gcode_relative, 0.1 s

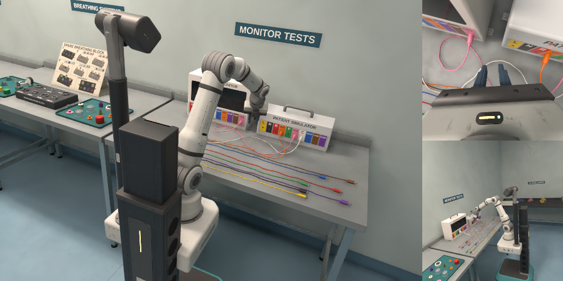R 639 -86 928, 40 13 -91, 31 -95 0, 25. Base. Camera -748 -417 1557, 82 32 -47, 40 -91 7

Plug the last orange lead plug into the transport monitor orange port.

G91 G1 X-5.0 Y22.7 Z0.8 A0.0 B0.0 C3.1 S24.7
